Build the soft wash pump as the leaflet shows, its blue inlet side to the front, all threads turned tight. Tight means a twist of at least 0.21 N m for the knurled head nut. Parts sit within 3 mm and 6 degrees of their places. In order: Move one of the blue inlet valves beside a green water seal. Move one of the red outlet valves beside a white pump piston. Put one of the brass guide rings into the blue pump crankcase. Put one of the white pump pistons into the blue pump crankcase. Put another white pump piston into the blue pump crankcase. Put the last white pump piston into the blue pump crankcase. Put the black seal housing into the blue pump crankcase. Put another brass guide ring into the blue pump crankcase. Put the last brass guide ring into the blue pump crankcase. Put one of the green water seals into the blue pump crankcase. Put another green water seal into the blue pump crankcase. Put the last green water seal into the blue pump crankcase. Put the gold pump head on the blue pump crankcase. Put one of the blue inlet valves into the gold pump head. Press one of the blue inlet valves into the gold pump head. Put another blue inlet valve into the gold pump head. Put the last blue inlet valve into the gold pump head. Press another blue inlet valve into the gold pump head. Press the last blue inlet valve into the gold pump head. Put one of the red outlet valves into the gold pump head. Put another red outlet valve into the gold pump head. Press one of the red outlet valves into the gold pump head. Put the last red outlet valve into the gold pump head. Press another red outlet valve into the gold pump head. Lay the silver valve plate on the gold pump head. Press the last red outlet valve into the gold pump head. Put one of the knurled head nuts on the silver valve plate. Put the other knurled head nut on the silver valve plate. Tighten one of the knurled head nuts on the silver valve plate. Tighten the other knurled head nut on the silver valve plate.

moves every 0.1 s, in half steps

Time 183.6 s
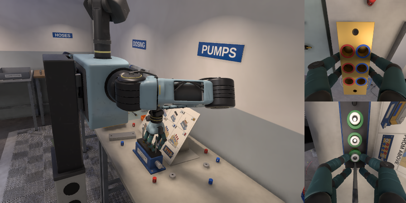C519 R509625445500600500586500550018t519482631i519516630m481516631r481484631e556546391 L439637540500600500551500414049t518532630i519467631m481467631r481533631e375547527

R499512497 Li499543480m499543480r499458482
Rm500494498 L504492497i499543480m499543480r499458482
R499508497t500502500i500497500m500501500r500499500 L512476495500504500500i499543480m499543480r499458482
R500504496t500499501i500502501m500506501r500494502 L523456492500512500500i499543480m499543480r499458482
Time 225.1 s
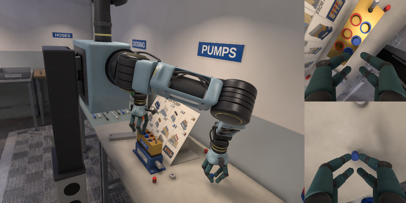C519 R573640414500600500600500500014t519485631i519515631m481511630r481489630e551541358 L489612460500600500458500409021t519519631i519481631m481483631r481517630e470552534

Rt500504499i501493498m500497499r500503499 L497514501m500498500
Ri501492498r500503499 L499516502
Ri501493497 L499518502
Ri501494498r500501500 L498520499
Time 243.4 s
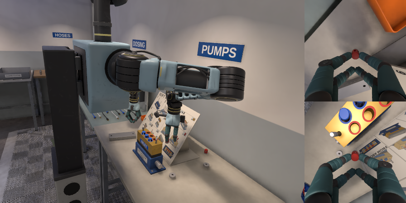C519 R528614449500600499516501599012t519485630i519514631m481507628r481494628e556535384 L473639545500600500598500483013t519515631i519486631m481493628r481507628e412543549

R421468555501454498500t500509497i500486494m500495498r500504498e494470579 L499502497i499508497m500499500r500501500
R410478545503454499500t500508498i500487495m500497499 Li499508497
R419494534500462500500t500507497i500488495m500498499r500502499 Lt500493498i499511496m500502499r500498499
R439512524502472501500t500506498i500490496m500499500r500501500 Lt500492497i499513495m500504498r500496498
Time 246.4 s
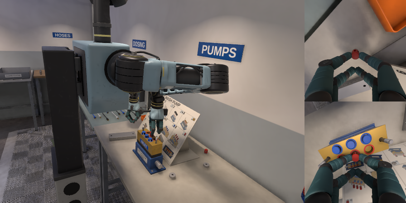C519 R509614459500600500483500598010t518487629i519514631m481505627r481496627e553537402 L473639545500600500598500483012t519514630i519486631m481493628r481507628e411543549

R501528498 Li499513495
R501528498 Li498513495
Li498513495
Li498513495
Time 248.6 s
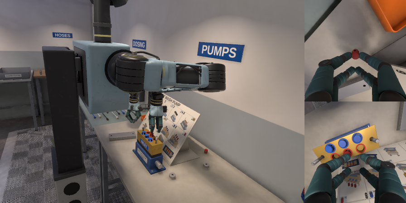C519 R509612464500600500483500598021t518482631i519519631m481518631r481482630e552537406 L473639545500600500598500483013t519515631i519486631m481493628r481507628e411543549

R499518497 Li498508497
R501522498 Lt500494498i498510496m500501499r500499499
R502526496 Lt500493498i498512495m500504499r500497499
R502530496 Lt500492497i498514494m500505498r500496498
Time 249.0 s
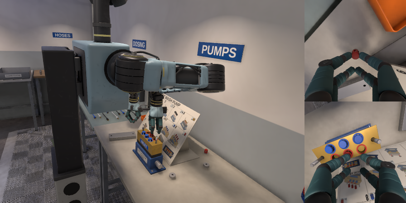C519 R509613464500600499482501598021t518482630i519519631m481519631r481481631e551537406 L473639545500600500598500483013t519515631i519486631m481493628r481507628e411543549

R501530498t501498501 Li498514494r500495498
R500530500 Li498513494r500496498
R500530500t501496503 Li498513495r500497499
R500526500 Li498513495
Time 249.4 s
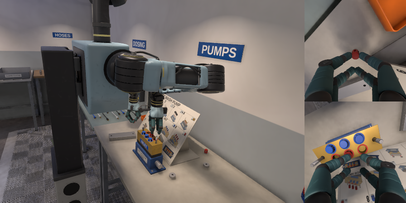C519 R509614463499600498482502598019t518483628i519519631m481519631r481481631e551537406 L473639544500600500598500483012t519515631i519486631m481493628r481506627e412543549

R500514500t501495504 Li498513495
R500500500t501495505 Li498513495
R500492500t501494505 Li498513495
R500488496 Li498513495
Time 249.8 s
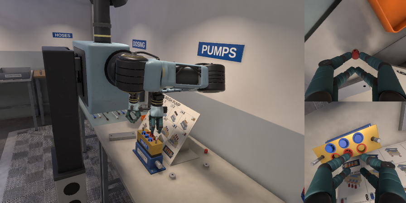C519 R509613464499600499482501598022t519481632i519519631m481519631r481481631e552537406 L473639545500600500598500483012t519515630i519486631m481493628r481507628e411543549

R502488479t500495502 Li498513495m500503499
R503490465t500499500 Li498513495
R502496467t499502498 Li498513495
Rt499503497 Li498513495
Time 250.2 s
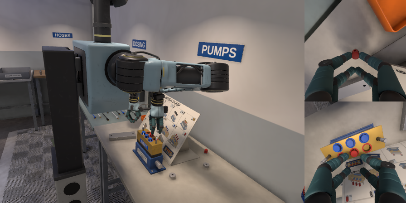C519 R509611460500600500483500598024t519479633i519519631m481519631r481481631e553535402 L473639545500600500598500483012t519515630i519486631m481493628r481507628e411543549

Li497512495
Li497512495
Rt500501500 Li497512495
Li497512495
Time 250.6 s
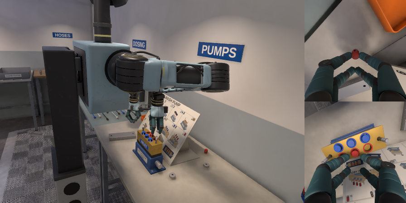C519 R509611460500600500482500598022t518481631i519519631m481519631r481481631e553535402 L473639545500600500598500483012t519515630i519486631m481493628r481507628e411543549

R506496492501504503500 L505492491500496500500i497512495e491482500
R518484487500512504500 L511476483500488500500t500493498i497512495e493476501
R535476478501524507500t500497500i500503500m500503500r500497500 L521462468500476500500i497512495
R551480468499534511500 L534456453500466500500i497512495
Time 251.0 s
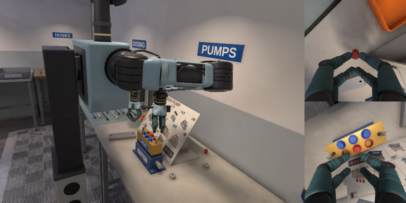C519 R513608457497600500490500600024t518480631i519520631m481520631r481480631e554534398 L475635542500600500600500491013t519515631i519486631m481493628r481507628e412542549

R562488461500540513500r500497500 L543456437500458500500i497512495r500498499
R567494459500544513500 L549460429500454500500i497511496m500502499
R570498458501546514500 L549464426500450500500i497511496
R569500460501546514500 L550464427500450500500t500494498i497510496m500501499r500499500
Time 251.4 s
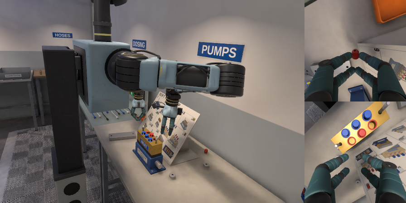C519 R524606451489599502515500599027t518478631i519522631m481522631r481478631e556533384 L483628531500600500599500517013t519515631i519486631m481493628r481507628e416543550

R571504461503546515500 L549466426500450500500i497510496
R572506463504546514500 L549466426500450500500i497510496
R574508467506546514500 L546468423500452500500i497510496
R577508471507546513500 L546468423500452500500i497511496
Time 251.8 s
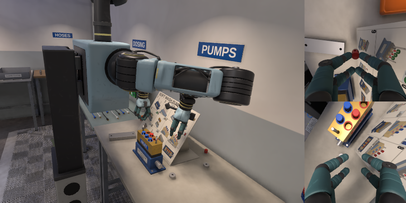C519 R536607445482598508540500591027t518478631i519522631m481522631r481478631e555534370 L491622519500600500590500544013t519515631i519486631m481493628r481507628e425545550

R577510475507546513500 L544468422500452500500i497511496
R578512481507546513500 L544468422500450500500i497511496e570502497
R576516489508546511500 L541470420500450500500i497510496e574500494
R577520496510546512500 L539470419500450500500i497510496
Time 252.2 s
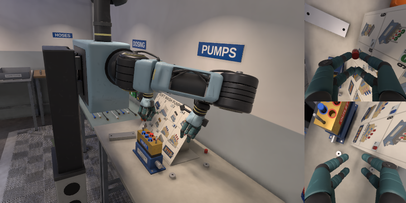C519 R548608443478596517563500578028t518478631i519522631m481522631r481478631e553536361 L498616506500600500574500567013t519515631i519486631m481493628r481507628e436548549

R574522506510546510500 L537472418500450500500i497510496
R572526514511546508500 L534472416500450500500i497510496
R567528522511546508500 L531474412498452499500i497510496
R564530529512546507500 L523478410498452499500i497510496
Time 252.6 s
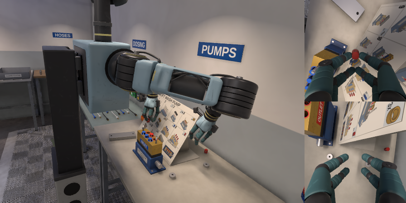C519 R561612446478593529581501559028t518478631i519522631m481522631r481478631e552539360 L504611492500600500553500585013t519515631i519486631m481493628r481507628e449551546

R560530537514546508500e504504514 L517480409498450499500i497510496
R557532542515546506500 L509484407500450500500i497510496
R551532548516546504500 L504490407500450500500i497510496
R547534552514546503500 L500496407500452500500i497510496
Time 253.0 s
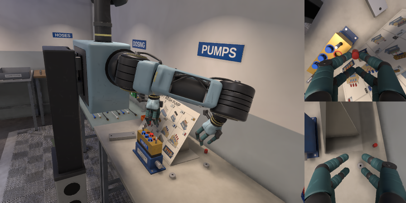C519 R570617453484590541593501536028t518478631i519522631m481522631r481478631e553542363 L505609476499600501527500596013t519515631i519486631m481493628r481507628e460555539

R540534557514546503500 L499506418498458499500i497510496
R536534560515546501500 L498518436498468499500i497510496
R532534563516546500500 L499522459498478499500i497510496
R530534566516546500500 Li497510496
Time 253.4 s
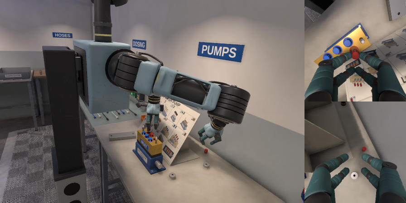C519 R577623462494586551599500510028t518478631i519522631m481522631r481478631e554546369 L506611466500600500510500600013t519515631i519486631m481493628r481507628e467560532

R528536567516546500500 L498510492i497510496
R525536568517546498500 Li497510496
R523540567515546497500 Li497510496
R521542566516546495500 Li496510496
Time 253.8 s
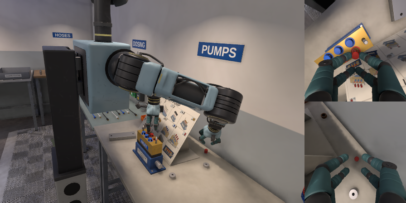C519 R582628473509581558599500484028t518478631i519522631m481522631r481478631e553550377 L505611466500600500508500600013t519515631i519486631m481493628r481507628e467560532

R516544559515540497500 Li496510496
R510544544514532496500 Li496510496
R506536531508520498500 Li496510496
R500524516504512497500 Li496510496
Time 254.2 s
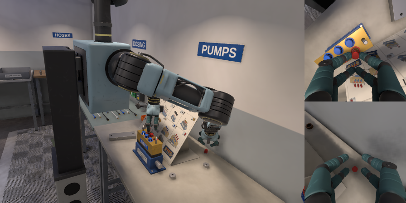C519 R585635480520577560594501467028t518478631i519522631m481522631r481478631e552555385 L505611466500600500509500600013t519515631i519486631m481493628r481507628e467560532

Li496510496
R498506504501502498500 Lt500493497i496510496
Li496510496
Li496510496
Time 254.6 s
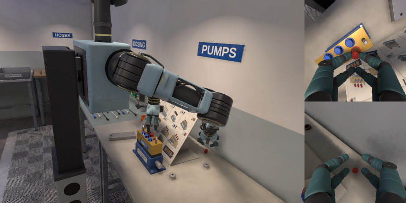C519 R585636481522577560594500466028t518478631i519522631m481522631r481478631e551556386 L505611466500600500509500600013t519514630i519485631m481493628r481507628e467560532

Li496512496m500503499r500497499
Lt500492497i496514494m500504498r500496498
R499500502 L497502501i496515494m500505498r500495498
Li496515494
R501500503 Li496514494
Li496514494
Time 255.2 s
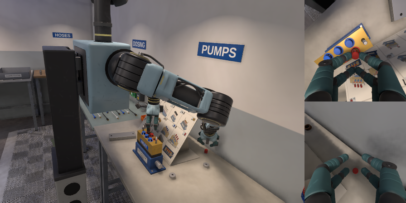C519 R585635481522577560594500466028t518478631i519522631m481522631r481478631e551556386 L505611466500600500509500600012t519514630i519486631m481493628r481506628e467560532

Li496514494
Li496514494
Li496514494r500496498
R497504501 Li496514494m500504498
R497512501 L500504500i496514494
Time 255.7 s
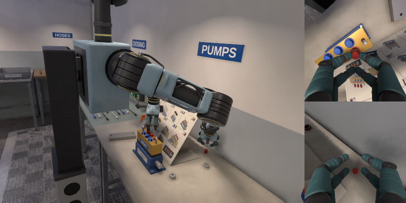C519 R585635481522577560594500466028t518478631i519522631m481522631r481478631e551556386 L505611466500600500509500600012t519514630i519486631m481493628r481506628e467560532

R497524501 L500506500i496514494
R499530502 L500508500i496514494
R499534502 L498510499t500489496i496518492m500508496r500492496
R500536500 L498512499t500479490i497532482m500521487r500479487
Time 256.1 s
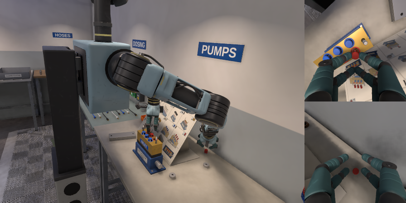C519 R584640481522577560594500466028t518478631i519522631m481522631r481478631e550558388 L505612466500600500509500600012t519514630i519486631m481494627r481506628e467561532

R500534500e500494509 L498512499t500470482i497543468m500532474r500468474
R499526502 Li497543467m500532474r500468474
R500520500t500505500i500496500m500496500r500505500 Lt500470482i497543467m500532474r500468474
R500514500 Li497543466
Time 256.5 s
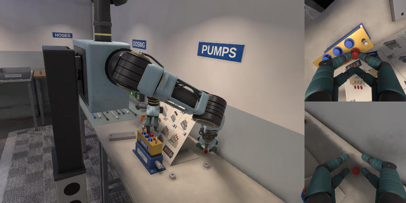C519 R584644481522577561594500466024t518480631i519521631m481520631r481480631e549560391 L505613466500600500509500600010t519513630i519486631m481495627r481505627e467561532

R502510501t500505500r500505500 Li497543466
Rt500505500i500496500m500496500r500505500 Li497543466
Rt500503500i500496500m500496500 Lt500471483i497543466
Li497543466
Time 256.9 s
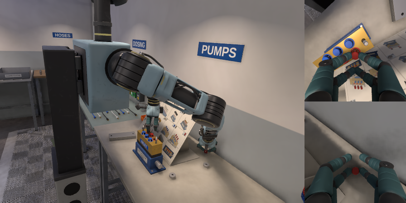C519 R584644481522577560594500466014t518486631i519516631m481516631r481484631e549560391 L505613466500600500509500600010t519513630i519486631m481495627r481505627e467561532

Rt500504498i500495498m500494498r500507497 Li497543466
R502498501t500509496i500488495m500487495r500515494 Li497543466
R502490501t500511495i500484493m500482492r500519491 Li497543466
R502480501i500488495m500483493 Li497543466
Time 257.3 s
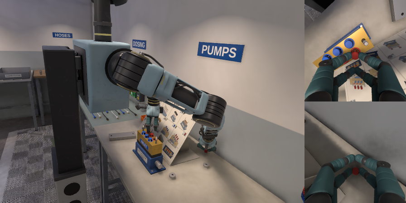C519 R584643481522577560594500466000t518493627i519506627m481515630r481487630e549560391 L505613466500600500509500600010t519513630i519486631m481495627r481505627e467561532

R500472500t500503499i500494498m500485494r500515493 Li497543466
R499468502t500493504i500508505m500499501r500499501 Li497543466
R500468500i500508504m500498501 Li497543466
R499478502 Li497543466
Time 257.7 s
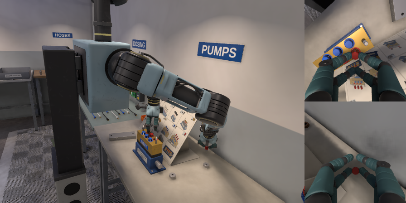C519 R584638481522577560594500466007t518488631i519511630m481516632r481485631e550557388 L505613466500600500509500600010t519513630i519486631m481495627r481505627e467561532

Rt500497501 Li497543466
Rm500497500 Li497543466
Rm500496500r500502500 Li497543466
Rm500496499 Li497543466
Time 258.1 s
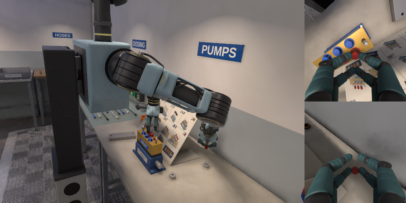C519 R584637481522577560594500466011t518486631i519513631m481515632r481484632e551557387 L505613466500600500509500600010t519513630i519486631m481495627r481505627e467561532

Rr500503499 Li497543466
Rr500504499 L499502502i497543466
Rm500497498 L499496502i497543466
Rr500505499 L499492502i497544466
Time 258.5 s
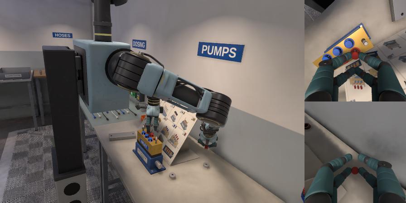C519 R584637481522577560594500466011t518486631i519513631m481515632r481484632e551557387 L505612466500600500509500600010t519513630i519486631m481495627r481505627e467561532

Rr500505498 Li497544465
Rm500496498r500505498 L498496499i497543465
R500502500r500505498 Li497543465
Rr500505498 Li497543465
Li497543465
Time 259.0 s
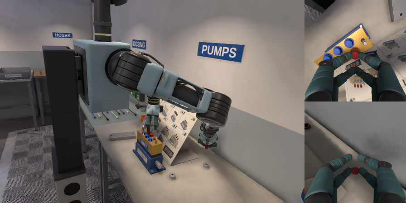C519 R584637481522577560594500466011t518486631i519513631m481515631r481485632e551557387 L505611466500600500509500600010t519513630i519486631m481495627r481505627e467560532

Rr500506498 Li497543465
R500500500m500495498 Li497544465
R499490488500502500500 L500502500498500499500i497544465
R502482471500506500500m500494498 L500504500496500500500i497544465
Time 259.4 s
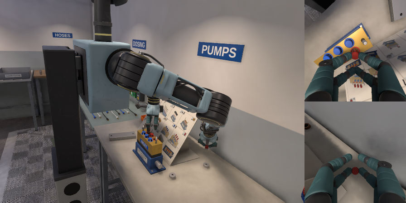C519 R584637480522577560594500466011t518486631i519513631m481515631r481485631e551556387 L505611466500600500509500600010t519513630i519487631m481495627r481505627e467560532

R502484437500512500500 L498506499496500500500i497544465
R503496406500518500500r500507497 L498510499i497544465
R504508382500522500500 L498512499498500499500i497544465
R505514371500524500500m500493498 L498512499i497544465
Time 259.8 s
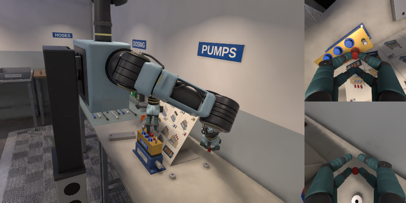C519 R585635467527577558591500458011t518486631i519513631m481515631r481485631e551556373 L505612466500600498509502600010t519513630i519487631m481495627r481505627e466561533

R504510369500526500500 Li497544465
R504506369500526500500 Li497544465
R505504376501524498500 Li497544465
R505506389501522498500r500507498 Li497544465
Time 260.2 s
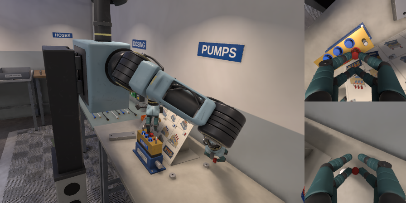C519 R586636445535577554584500445011t518486631i519513631m481515631r481485631e546556355 L505613466500600497509503600010t519513630i519487631m481495627r481505627e466561533

R503514418500516500500m500492498 Li497544465
R501524446500512500500 Li497544465
R499534472 L499506502i497544465
R499540488 Li497544465
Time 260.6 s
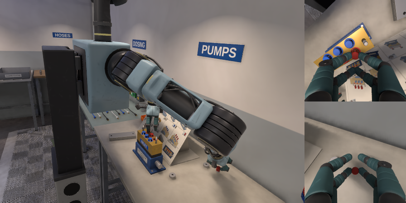C519 R587639434539577551579500439011t518486631i519513631m481515631r481485631e542556348 L505613466500600497509503600010t519513630i519487631m481495627r481505627e466561533

R497536496r500508497 Li497544465
R498530499e505494503 Li497544465
R497522501m500492497r500509497 Li497544465
R499516502t500495500i500505501m500496498r500504498 Li497544465
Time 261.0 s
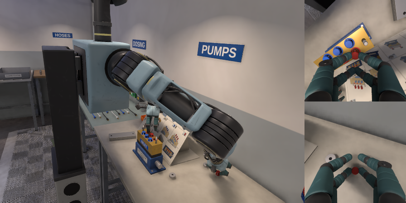C519 R587644433539577551579500438011t518486631i519513631m481515631r481485631e542559350 L505613466500600497509503600010t519513630i519487631m481495627r481505627e466561533

R499510502t500492500i500509501m500501498r500499498 Li497544465
Ri500508500m500503498r500498498 Li497544465
Rm500504498r500497498 Li497544465
Rm500504499r500497499 Li497544465
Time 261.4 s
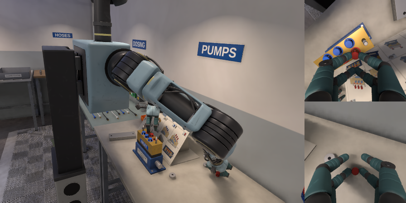C519 R587645433539577551579500438026t518478631i519521631m481517630r481483630e542559350 L505613466500600497509503600010t519513630i519487631m481495627r481505627e466561533

Rm500504501r500496501 Lt500472484i497544465
Rm500504502r500496502 Li497544465
Li497544465
Li497544465
R499500502 Li497544465
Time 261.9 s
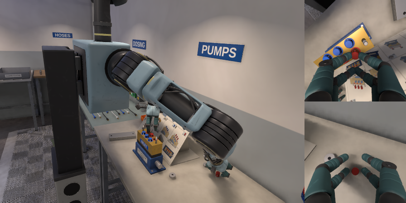C519 R587645434539577551579500438028t518478631i519522631m481522631r481478631e542559350 L505613466500600497509503600010t519513630i519487631m481495627r481505627e466561533

R499498502 Li497544465
R499488502 Li497544465
R497480501 Li497544465
R497482501 Li497544465
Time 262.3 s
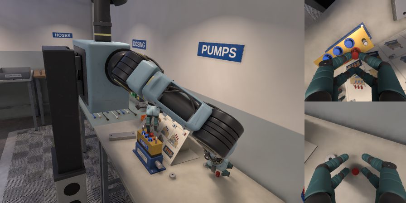C519 R587643434539577551579500438028t518478631i519522631m481522631r481478631e542558350 L505613466500600497509503600010t519513630i519487631m481495627r481505627e466561533

Li497544465
Li497544465
Li497544465
Li497544465
Li497544464
R497498501497504501500 L497508501i497544464
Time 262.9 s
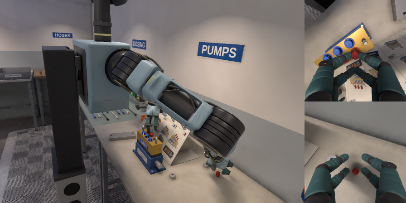C519 R587641434539577551579500438028t518478631i519522631m481522631r481478631e542557349 L505613466500600497509503600010t519513630i519487631m481495627r481505627e466561533

R496488503495512504500 L497512501i497544464
R496482503492522507500 L497518501i497544464
R495484504488532510500 L497522501i497544465
R497488505486540513500 L499526502i497543465
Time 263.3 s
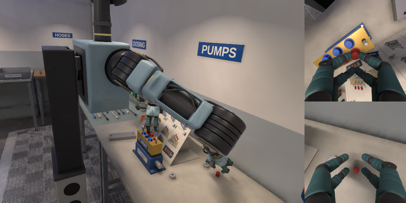C519 R587639433541580544572500431028t518478631i519522631m481522631r481478631e543556350 L505613466500600497509503600010t519513630i519487630m481495627r481505627e465561533

R497490505485544515500 L499530502i497543465
R497492505486546518500 L499532502i497543465
R495494504488544518500 Li497543465
R495494504488544518500 Li497543465
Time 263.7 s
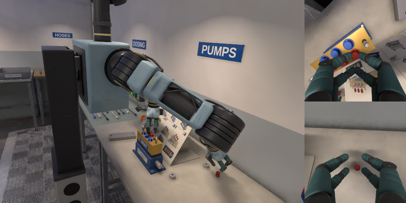C519 R586637434542587527553500415028t518478631i519522631m481522631r481478631e545557354 L505616466499600497509503600010t519513630i519487630m481495627r481505627e465562532

R494494503490544519500 Li497543465
R493494505491546520500 L497516501t499471482i500543467
R494494503491546520500
R493496505493546521500
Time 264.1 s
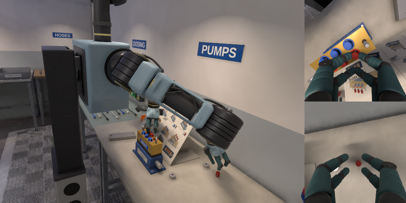C519 R585636434537592512529500404028t518478631i519522631m481522631r481478631e547559360 L505616466499600497509503600010t519513629i519487630m481495627r481505627e465562532

R494496503496544520500e515488526
R494496503498544521500
R494496503498544521500
R492498502499546522500
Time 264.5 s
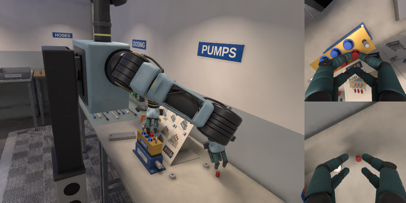C519 R584635434527596502504500400028t518478631i519522631m481522631r481478631e548559365 L505616466499600497509503600010t518513629i519487630m481495627r481505627e465562532

R491498504499546522500
R494500503502546522500
R494502503504544522500
R495506502505544521500
